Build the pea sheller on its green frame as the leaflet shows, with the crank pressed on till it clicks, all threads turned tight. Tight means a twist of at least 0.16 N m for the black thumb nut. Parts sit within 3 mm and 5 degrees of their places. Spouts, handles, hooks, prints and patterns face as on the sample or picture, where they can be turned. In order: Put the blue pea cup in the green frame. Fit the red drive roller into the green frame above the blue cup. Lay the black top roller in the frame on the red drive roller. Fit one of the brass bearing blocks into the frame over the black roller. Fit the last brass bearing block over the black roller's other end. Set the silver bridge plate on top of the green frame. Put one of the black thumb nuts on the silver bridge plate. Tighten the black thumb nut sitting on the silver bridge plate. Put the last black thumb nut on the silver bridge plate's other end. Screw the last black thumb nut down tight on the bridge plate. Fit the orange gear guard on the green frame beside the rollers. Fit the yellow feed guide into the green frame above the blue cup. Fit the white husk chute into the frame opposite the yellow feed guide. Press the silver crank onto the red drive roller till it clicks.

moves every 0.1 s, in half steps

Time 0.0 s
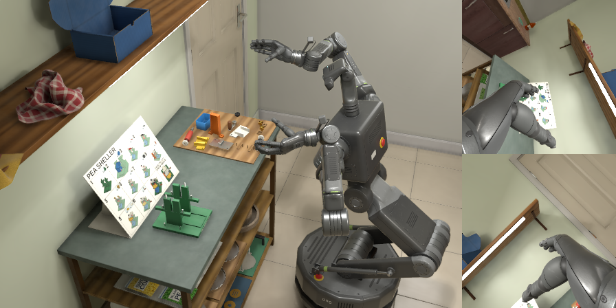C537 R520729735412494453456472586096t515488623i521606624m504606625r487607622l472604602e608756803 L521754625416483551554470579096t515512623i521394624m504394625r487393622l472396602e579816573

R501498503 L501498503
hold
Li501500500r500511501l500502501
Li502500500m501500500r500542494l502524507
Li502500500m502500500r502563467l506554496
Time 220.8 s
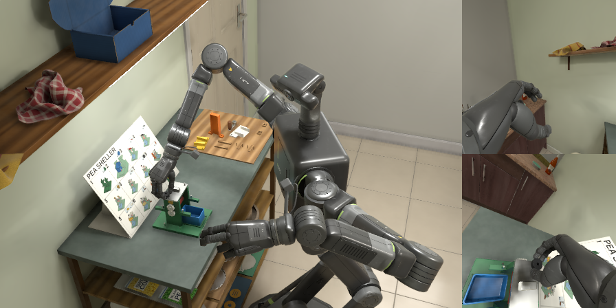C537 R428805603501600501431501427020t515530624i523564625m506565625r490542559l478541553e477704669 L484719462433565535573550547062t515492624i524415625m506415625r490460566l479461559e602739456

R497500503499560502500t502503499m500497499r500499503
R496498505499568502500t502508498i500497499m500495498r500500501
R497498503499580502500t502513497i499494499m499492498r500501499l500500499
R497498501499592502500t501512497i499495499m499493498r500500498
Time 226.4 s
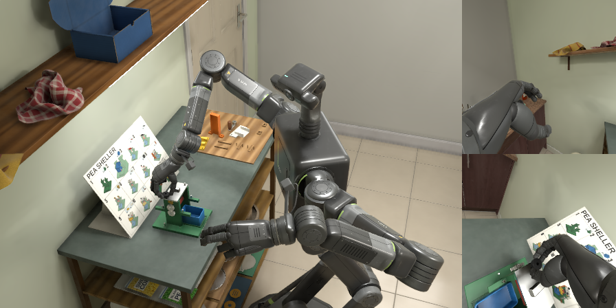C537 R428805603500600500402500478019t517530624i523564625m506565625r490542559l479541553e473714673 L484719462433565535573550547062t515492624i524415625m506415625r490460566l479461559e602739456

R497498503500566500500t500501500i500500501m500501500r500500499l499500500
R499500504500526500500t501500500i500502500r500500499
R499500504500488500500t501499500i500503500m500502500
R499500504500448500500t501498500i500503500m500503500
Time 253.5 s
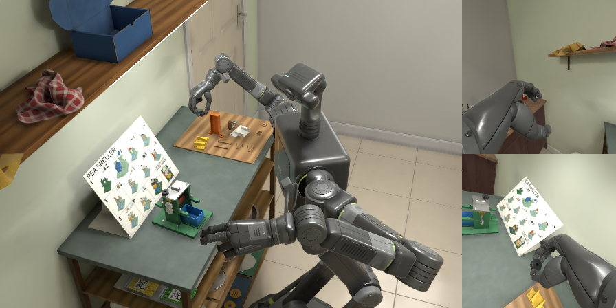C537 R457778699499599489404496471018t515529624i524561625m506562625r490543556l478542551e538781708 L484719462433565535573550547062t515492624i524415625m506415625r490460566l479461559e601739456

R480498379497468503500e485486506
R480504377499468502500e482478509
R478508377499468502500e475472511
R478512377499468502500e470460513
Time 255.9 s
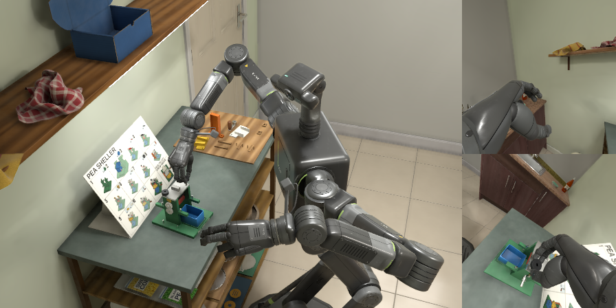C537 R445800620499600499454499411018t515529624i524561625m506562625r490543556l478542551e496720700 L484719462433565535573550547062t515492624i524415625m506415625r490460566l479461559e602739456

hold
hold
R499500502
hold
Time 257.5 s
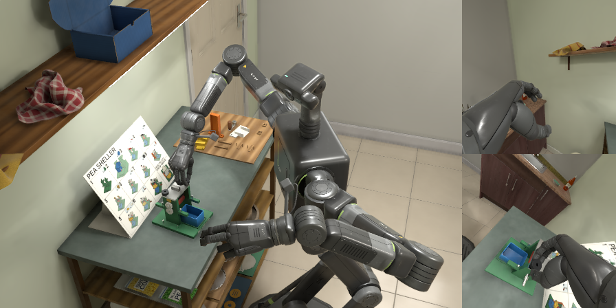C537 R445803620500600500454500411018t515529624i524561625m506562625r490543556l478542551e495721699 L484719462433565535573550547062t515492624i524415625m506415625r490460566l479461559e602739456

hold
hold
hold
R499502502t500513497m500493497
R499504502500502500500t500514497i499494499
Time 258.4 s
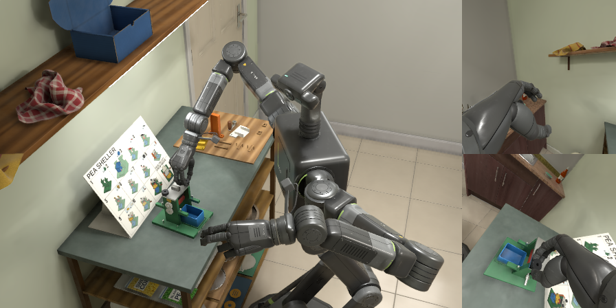C537 R445804620500600500443500418017t514530624i524562626m507563625r490543556l478542551e495716697 L484719462433565535573550547062t515492624i524415625m506415625r490460566l479461559e602739456

R499502502500550500500
R499500504500554500500
R499502504500568500500
R497500503500582500500
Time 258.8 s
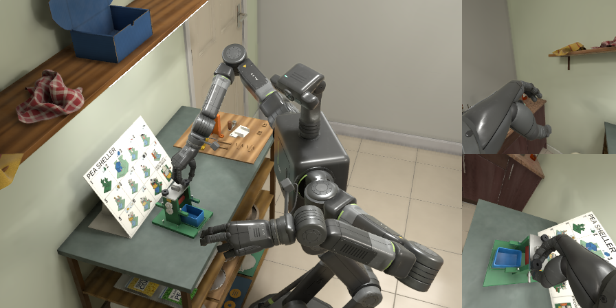C537 R446804620501600500416501447017t514530624i524562626m506563625r490543556l478542551e494720698 L484719462433565535573550547062t515492624i524415625m506415625r490460566l479461559e602739456

R497500503500596500500
R497500501500606500500
R497500501502612501500
R499500502502612501500
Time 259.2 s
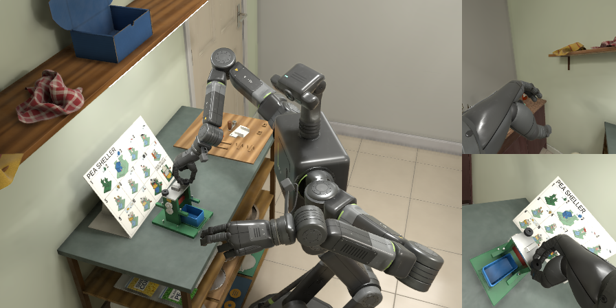C537 R445804620500600500400500503017t515530624i524562626m506562625r490543556l478542551e481718687 L484719462433565535573550547062t515492624i524415625m506415625r490460566l479461559e602739456

R499500504502610501500
R499500504500604500500t502512497i499492498
R499500504500586500500t501506499i500496499m500496499
R501500503500564500500t500501500i500501500m500501500
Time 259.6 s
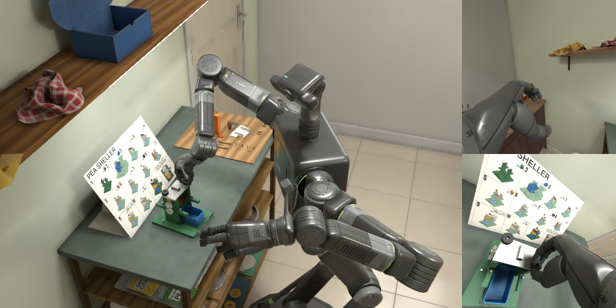C537 R445804620500600500431500572018t515529624i524562626m506562625r490543556l478542551e470716669 L483719462433565535573550547062t515492624i524415625m506415625r490460566l479461559e602739456

R501500503500526500500t500499500
R499502502500490500500t500499500i499502500m500502500
R499502504500450500500t500498500i499502500m500502500
R499500504500420500500t500497500i500503500m500503500
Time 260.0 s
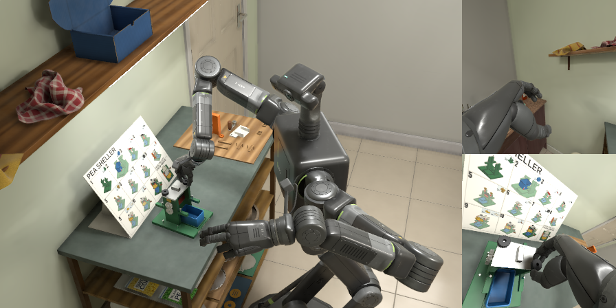C537 R445804620500600500431500572022t515528624i524564626m506565626r490543556l478542551e470716669 L483719462433565535573550547062t515492624i524415625m506415625r490460566l479461559e602739456

R499500502498396499500i500503500m500503500
R499498502498384499500
R499498502500378500500i500502500r500499502l500499501e583502600
R497498501500376500500t500501500r501497503l501497503
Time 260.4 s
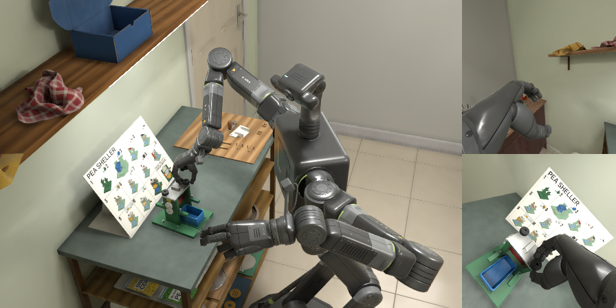C537 R445804620501600500400501507027t515525624i524567626m506567626r490542556l478542551e482716686 L484719462433565535573550547062t515492624i524415625m506415625r490460566l479461559e602739456

R498498499500382500500r500498506l500499504
R498500499498392499500r500499504l500499503
R499500497498406499500m501500500r500500503l501499505e525438483
R496498499497430501500r500500502
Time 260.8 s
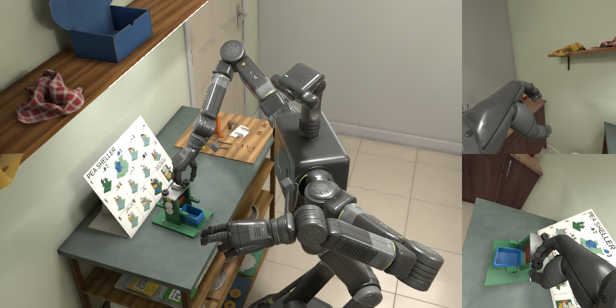C537 R446804620501600501417501444027t515526624i524568626m506567626r490540561l478540555e493712693 L484719462433565535573550547062t515492624i524415625m506415625r490460566l479461559e602739456

R496496499497452501500r500500502l501500504
R494496500497468501500r500500502l500500502
R494496500499472502500m500501500r500500502e476420391
R494498500500470500500r500500502e481454426
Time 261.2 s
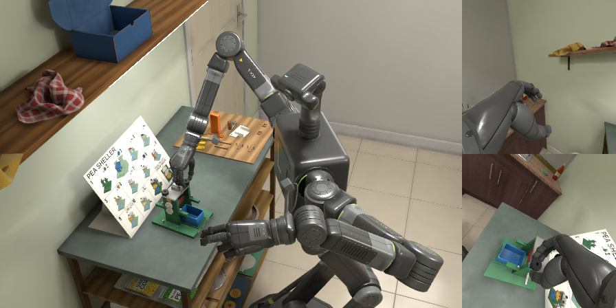C537 R445804620500600500439500420027t515526624i524568626m507567626r490540564l479539559e490694675 L484719462433565535573550547062t515492624i524415625m506415625r490460566l479461559e602739456

R500500500499468497500e487488470
R501502503499470497500e491504495
R499502504500468500500e491506497
R498500499500444500500e481514494
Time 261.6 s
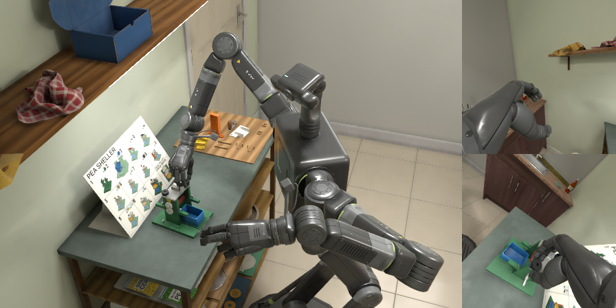C537 R445804620500600500459500409027t515526624i524568626m506568625r490540566l479539560e488693672 L484719462433565535573550547062t515492624i524415625m506415625r490460566l479461559e602739456

R499500497500412500500e470530496
R500500500501388498500e459550507
R499502502501380498500e454570518
R496502505500380500500t499500500e450582517
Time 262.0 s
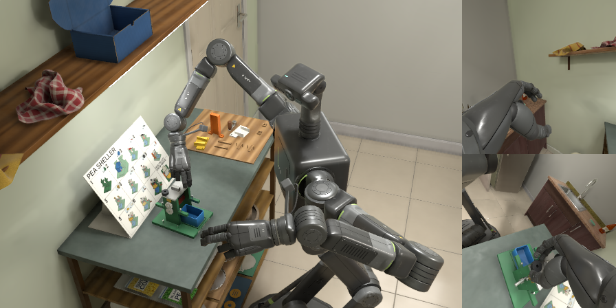C537 R446804619500600500526500403028t516525624i524568626m506568625r490540566l479539560e481702673 L484719462433565535573550547062t515492624i524415625m506415625r490460566l479461559e602739456

R496502505500378500500e447588507
R495500503500380500500e448570480
R496498501498388499500t499501500i500497500m500498500
R498500499498410499500t500502500i500498500m500499500e463524452
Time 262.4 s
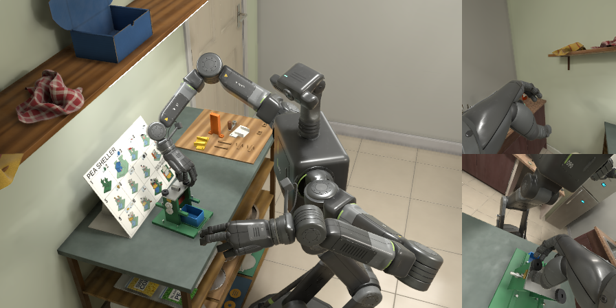C537 R445804620500600500587500451027t515526624i524568626m506568626r490540566l479539560e471715670 L483719462433565535573550547062t515492624i524415625m506415625r490460566l479461559e602739456

R501498498500436500500t500507499i500496499m500497499r500500499l500500499
R502500501500476500500t500503500m500497500r500500501l501500500e491510490
R501498503500512500500t500503499i500497499m500498499r500501500
R501500504500552500500t500508498i499496499m500497499r500501498l500501498
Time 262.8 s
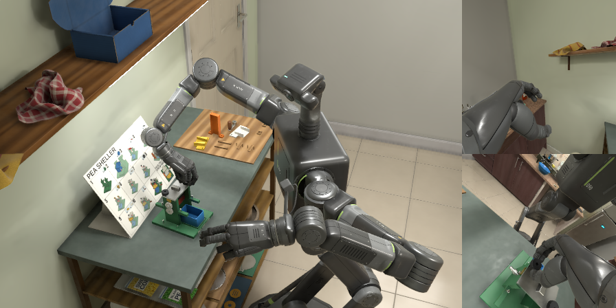C537 R445804620500600500596500473021t515528624i524564625m506564625r490540566l479539559e468717667 L483719462433565535573550547062t515492624i524415625m506415625r490460566l479461559e602739456

R501500503500584500500t500506498m500498499r500500497l500500497
R502498501500606500500r500500497
R502498501500616500500t502507498m500498499r500500497l501500498e558488579
R499498502498620499500t503509498i500496499r500500497l501501498
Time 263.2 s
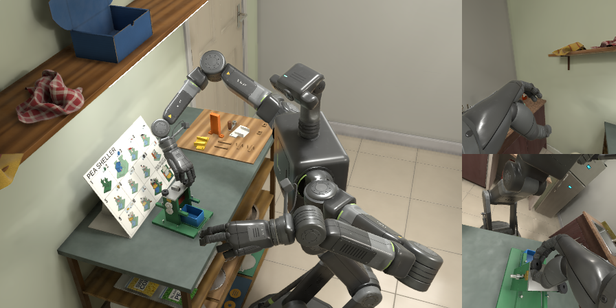C537 R445804620500600501560501420020t514529624i523563625m506563624r490540562l479539556e476714678 L483719462433565535573550547062t515492624i524415625m506415625r490460566l479461559e602739456

R500498500498622499500t503510498m500497499r500500497l501501498
R500498500499622502500t503512497i499495499m499496499r500500497l500500498
R501498498499622502500t503513497i499494499l500500498
R501498498500622500500r500501497l500500498
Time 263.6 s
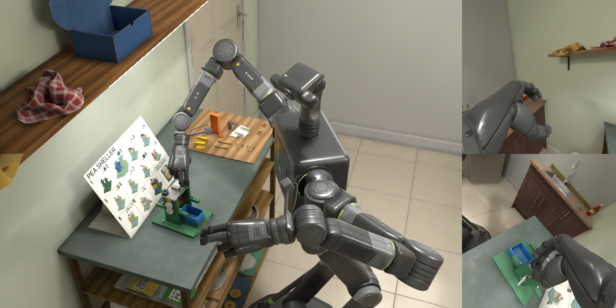C537 R445804620500600500492500400019t514529624i524563625m506563624r490540559l479540554e488706686 L484719462433565535573550547062t515492624i524415625m506415625r490460566l479461559e602739456

R499498497500622500500l500501498
R498498499502604501500t504511497i499496498m500498499
R498498499501578503500t504509498i499497499r499501499l500501499e498456438
R498498499502560501500t504507498i500498499m500499499l500501499e497484472
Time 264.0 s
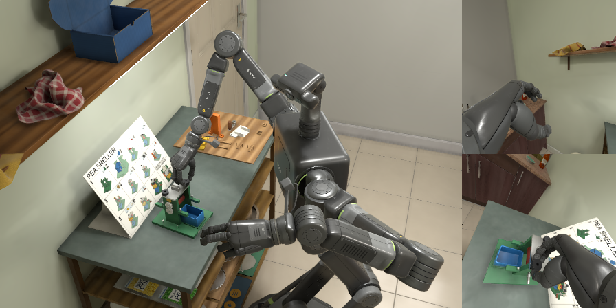C537 R445804620500600500423500437019t514529624i523563625m506563624r490541557l479541552e489692672 L484719462433565535573550547062t515492624i524415625m506415625r490460566l479461559e602739456

R497498501502552501500r500502499e495498490
R497498501502554501500t504508498i500497499e487502489
R496498499500576500500t503510498i499495499m500497499e475518494
R496498499500602500500t502512497i499493498m500496499e457542496
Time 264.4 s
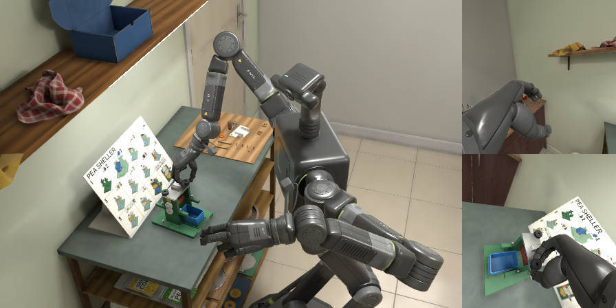C537 R445804620500600499404500473019t515529624i524563625m506563624r490543556l478542551e487693671 L484719462433565535573550547062t515492624i524415625m506415625r490460566l479461559e602739456

R498498499500620500500t503514496e439566494
R498500499503622499500m500496499e427582486
R496500501503616499500t503511497m500497499e427592484
R497498501501606498500t502508498i499495499m500498499e440576471
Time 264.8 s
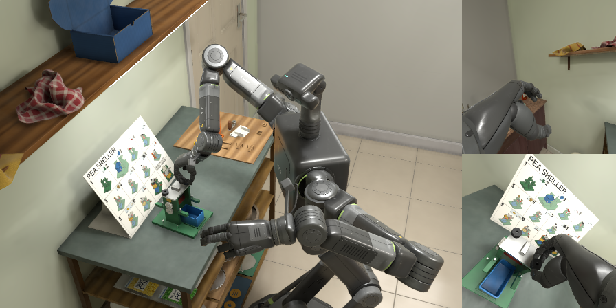C537 R445804620500600500414500550018t515529624i524563625m506562624r490543556l478542551e474708669 L484719462433565535573550547062t515492624i524415625m506415625r490460566l479461559e602739456

R497498501500584500500t501503500i500499500m500499500
R497498501500558500500t499500500i500501500m500501500e474526470
R497498501500530500500t500499500i500502500m500502500
R499500502i500502500m500503500
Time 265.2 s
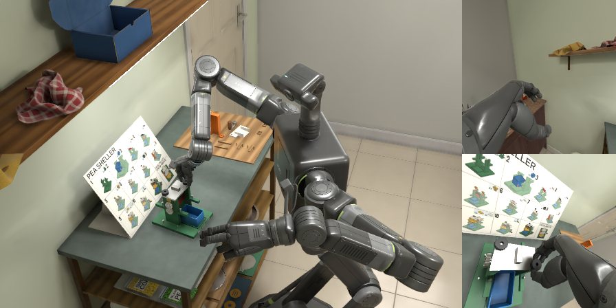C537 R445804620500600500442500582021t514528624i524564625m506563625r490543556l478542551e468715665 L483719462433565535573550547062t515492624i524415625m506415625r490460566l479461559e602739456

Rt501499500i500502500
hold
Rt501499499i500501500
R497500501500490500500
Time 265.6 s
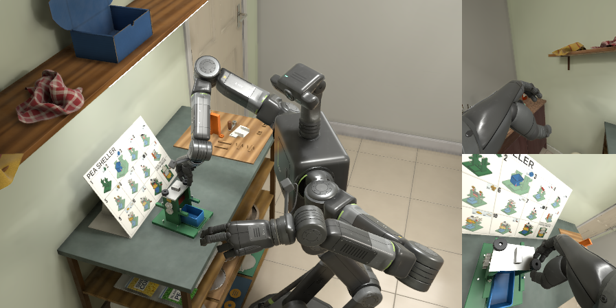C537 R446804620500600500444500583025t515526624i524566625m506566625r490543556l478542551e468715665 L484719462433565535573550547062t515492624i524415625m506415625r490460566l479461559e602739456

R497500501500476500500i500501500r500499502l500499501
R497500501500450500500t500500501m500501500r500498504l500499504
R499500502500422500500i500501500r500497505l500499503
R499500502498400499500m500502500r500499506l501499505e549506586
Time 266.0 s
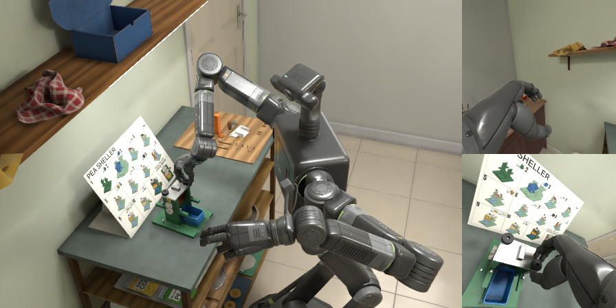C537 R445804620500600500427500568026t515526624i524567625m506566625r490541559l478541553e472714670 L484719462433565535573550547062t515492624i524415625m506415625r490460566l479461559e602739456

R499500502498386499500m500501501r500499504l500500503
R499500502498380499500i499501500r500500504l500500503
R499498502500382500500
R499498502500388500500l500500502
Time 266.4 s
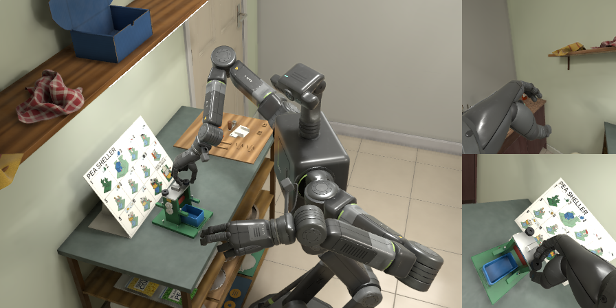C537 R446804620501600501401501489027t515526625i524568625m506568626r490540565l478540557e486717690 L484719462433565535573550547062t515492624i524415625m506415625r490460566l479461559e602739456

R497500501500398500500r500500501l501499502
R498500499498406499500
R496500499498426499500
R494496498497450501500
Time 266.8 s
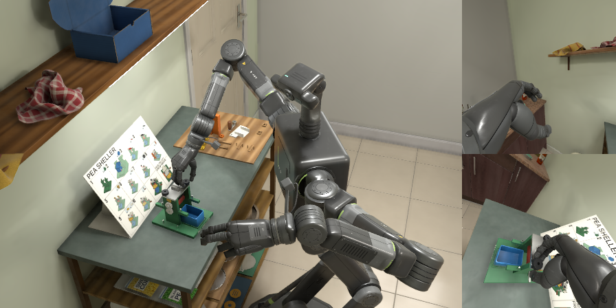C537 R446804620501600501427501432027t515526625i523568625m506568626r490540566l479539559e493711693 L484719462433565535573550547062t515492624i524415625m506415625r490460566l479461559e602739456

R498498499498468499500e490444454
R497498501500476500500e491456459
R495500503500478500500e495484484
R495500503500476500500e501522515
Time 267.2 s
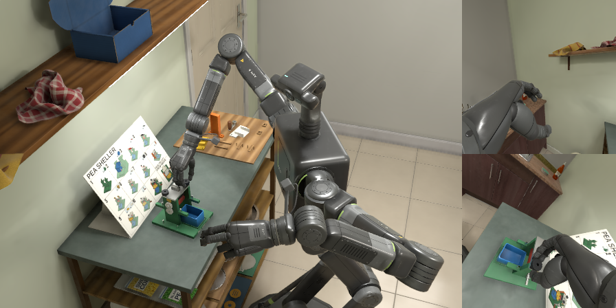C537 R445804620500600501441501420027t515526625i523568625m506567626r490540566l479539559e492703686 L484719462433565535573550547062t515492624i524415625m506415625r490460566l479461559e602739456

R498500499500476500500
R499500502500474500500m501501500
R499500502500476500500
R499502502498476499500
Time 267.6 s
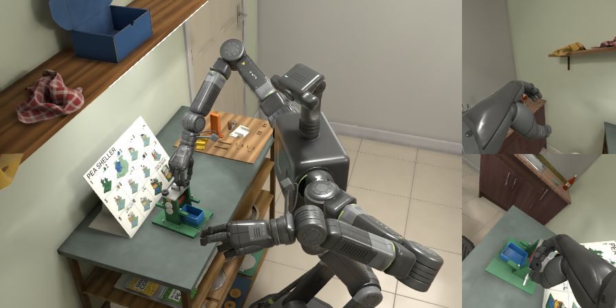C537 R445804620500600500455500411027t515526625i523568625m506567625r490540566l479539559e493714694 L484719462433565535573550547062t515492624i524415625m506415625r490460566l479461559e601739456

R500502500501466498500
R497502501501442498500m500501500
R497500501500422500500
R497500501498406499500
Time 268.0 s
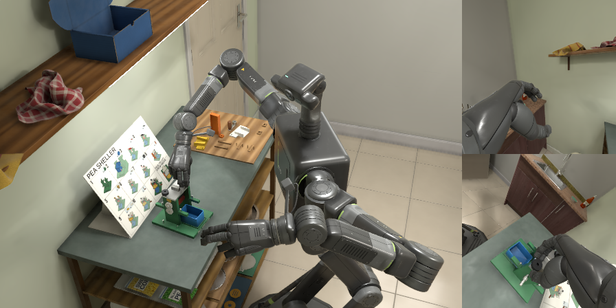C537 R446804620500600501488501401027t515526625i523568625m507568625r490540566l479539559e491726698 L484719462433565535573550547062t515492624i524415625m506415625r490460566l479461559e602739456

R498500499500392500500e437502449
R498500499500380500500
R499498497498376499500e419490414
R498500499499380497500e428494412
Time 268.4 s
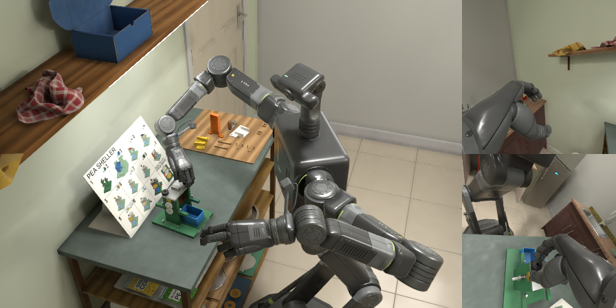C537 R445804620500600501551501414027t515526625i523568625m507568625r490540566l479539559e478727687 L484719462433565535573550547062t515492624i524415625m506415625r490460566l479461559e602739456

R500500500500386500500t500502500m500499500e438480407
R499500502500404500500
R501498504502432501500t501513497i500495499m499494498r500500499l500500499e471482442
R499498504500470500500t502525492i499488497m499489496r500500497l500500497
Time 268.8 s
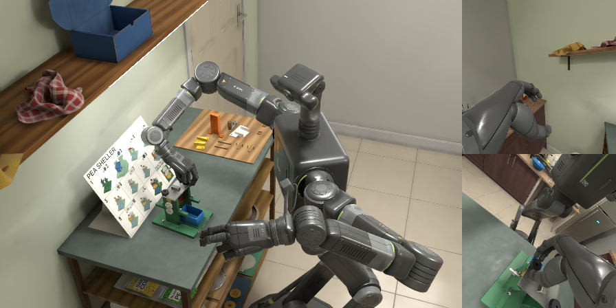C537 R445804620500600500596500473024t516528625i523567625m506566625r490540566l479539559e468724672 L483719462433565535573550547062t515492624i524415625m506415625r490460566l479461559e602739456

R499498502502508501500t503535484i498483494m499484493
R502500501500548500500t502528488i499489496m500490495r500500497l501500497
R504498501500582500500t500522492i499492498m500491497r500500497l501501498
R504498501499606502500t500520493l501501498
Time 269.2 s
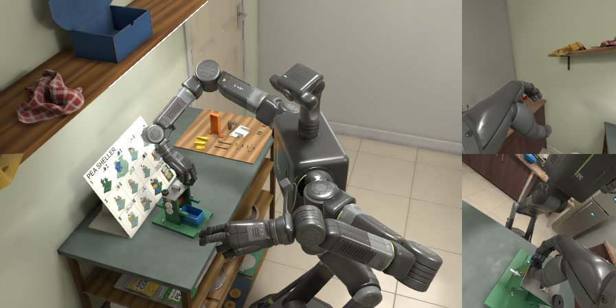C537 R445804620500600500588500452017t517531624i524563624m506563624r491540562l479540556e471724676 L483719462433565535573550547062t515492624i524415625m506415625r490460566l479461559e601739456

R502498501502620501500t500520493i499493498m500492497r499500497l500500498e564486579
R502498501500624500500t501516495i499495499m500494498l500500498
R500498500500624500500t501513496i499497499m500496499r500501497l500500498
R500500500499626502500t501510497i499499499m500497499l500501498e569456544
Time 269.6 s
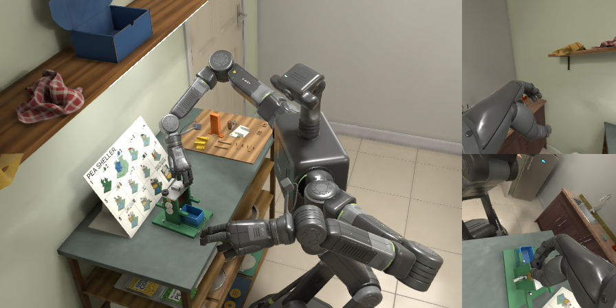C537 R445804620500600501536501407017t515531624i524563625m507564624r490540559l479540553e484721690 L484719462433565535573550547062t515492624i524415625m506415625r490460566l479461559e602739456

R499500497499624502500t501508498i499499500r500501498
R499498497499604502500r499501498l500501499
R499498497497570501500t502512496i500496499m499494498l500501499
R498500499500546500500t502514496r500502499
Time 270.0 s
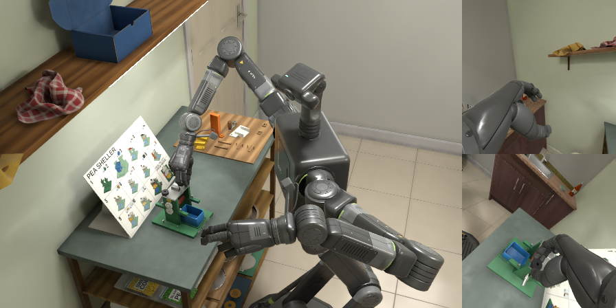C537 R446804620500600500458500409018t515530624i523563625m506564624r490541556l478541551e491706688 L484719462433565535573550547062t515492624i524415625m506415625r490460566l479461559e602739456

R498500499500536500500t503514496i500496499
R498498499500534500500t503515496m500494498
R498498499500534500500i499496499
R498498499500534500500e493458441
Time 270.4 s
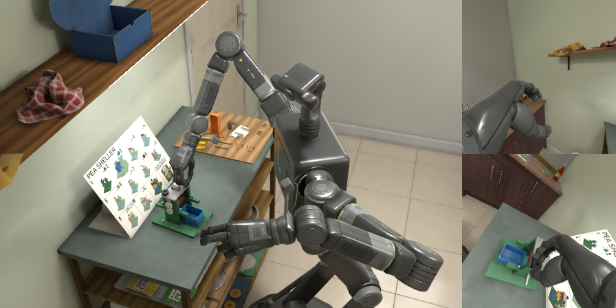C537 R446804620500600500438500422018t516531624i524563625m506564624r490543556l478542551e490695677 L484719462433565535573550547062t515492624i524415625m506415625r490460566l479461559e602739456

R497500501500532500500t502513496e496470456
R497500501500520500500t502511497i499497499m500495498
Rt502510497
Rm500496499
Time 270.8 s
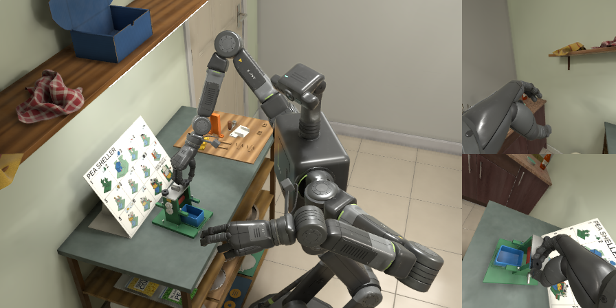C537 R446804620500600499427500432018t516531624i523563625m506564624r490543556l478542551e489692671 L484719462433565535573550547062t515492624i524415625m506415625r490460566l479461559e602739456

R497500501500500500500t501509498i500497500
hold
Rt501510497
R497500501t501507498i499498499m500497499
Rt500502500i500499500m500499500
Rt500499500i500501500m500501500
Rt500499500i500502500m500502500
Rt500498500i500503500m500502500
Rt500498500i500503500m500503500
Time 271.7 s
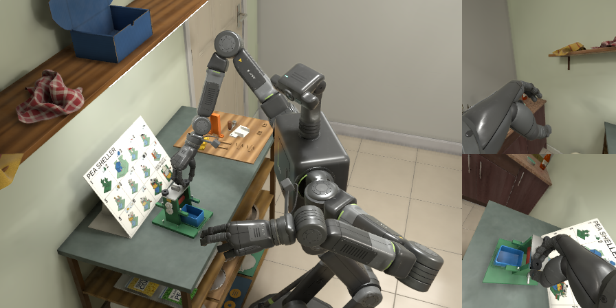C537 R445804620500600500427500432023t516528625i524565625m506566625r490543556l478542551e489692671 L484719462433565535573550547062t515492624i524415625m506415625r490460566l479461559e602739456

Rt500494500i500505500m500505500r500499502l500499501
Rt499495500r500500504l500498504
Ri500503500r500499503l500499503
Rr500498506l501499505
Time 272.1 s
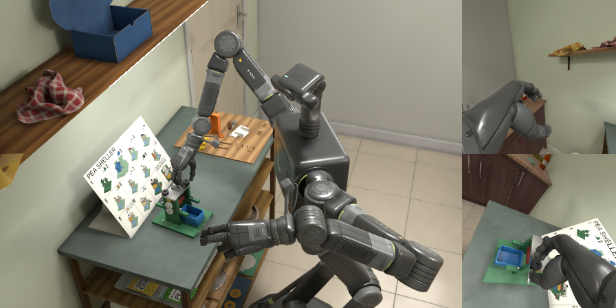C537 R445804620500600500427500432032t516523625i524570625m506571625r490542559l478540554e489692671 L484719462433565535573550547062t515492624i524415625m506415625r490460566l479461559e602739456

Ri500501500m500501501
Rr500499505l500500503
Rr500500502l500500502
Rr500500502
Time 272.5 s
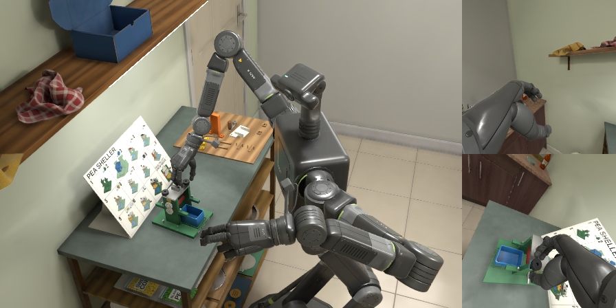C537 R445804620500600500427500432034t515523625i524571625m506572626r490540565l478540558e489692671 L484719462433565535573550547062t515492624i524415625m506415625r490460566l479461559e602739456

R497498501
R497492501l500500501
R497482503
R499474504
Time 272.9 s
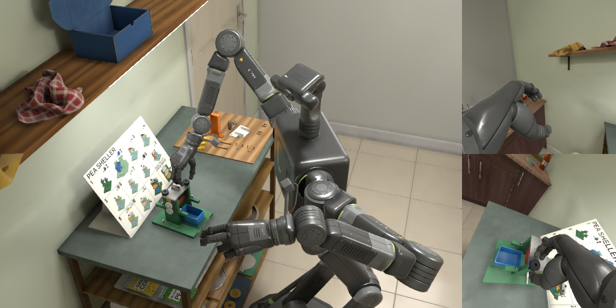C537 R445802620500600500427500432034t515523625i524571625m506572626r490540566l478540559e490691671 L484719462433565535573550547062t515492624i524415625m506415625r490460566l479461559e602739456

R499468504
R499462504498500499500
R499458504
R497462503
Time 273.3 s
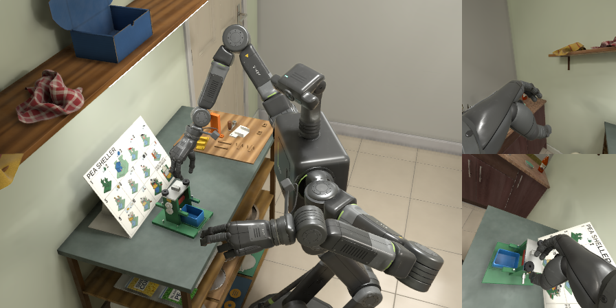C537 R445794621500600499427499432034t515523625i524571625m506572626r490540566l478540559e496687672 L484719462433565535573550547062t515492624i524415625m506415625r490460566l479461559e602739456

R497470503
hold
hold
R497500501
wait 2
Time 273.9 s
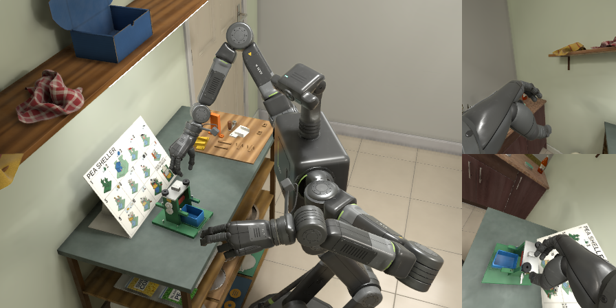C537 R445792621500600499427499432034t515523625i524571625m506572626r490540566l478540559e499685672 L484719462433565535573550547062t515492624i524415625m506415625r490460566l479461559e602739456

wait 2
R497498503498498499500
R498494506
R499486510494498500500
R501480517494500500500
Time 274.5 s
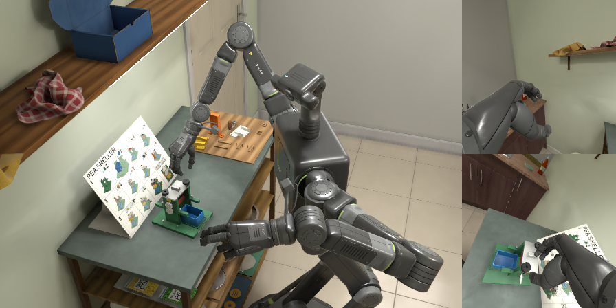C537 R445790621500600497427498431034t515523625i524571625m506572626r490540566l478540559e501686675 L484719462433565535573550547062t515492624i524415625m506415625r490460566l479461559e602739456

R501474522490498499500
R504470525490496499500
R507468528488496498500e547532567
R511470531488494498500e552542570
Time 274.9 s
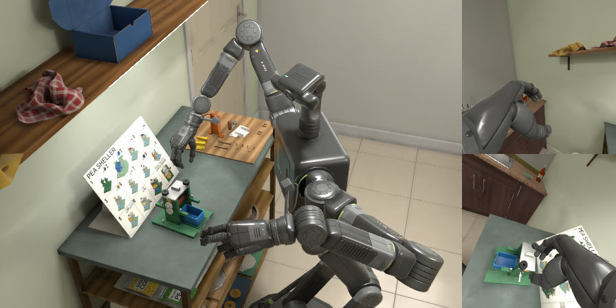C537 R446786625501600491428494430034t515523625i524571625m506572626r490540566l478540559e509690686 L484719462433565535573550547062t515492624i524415625m506415625r490460566l479461559e602739456

R513470532488494498500e554556577
R514476532488492498500e552570577
R517480531488490498500e548584575
R518488527491486497500e542596569
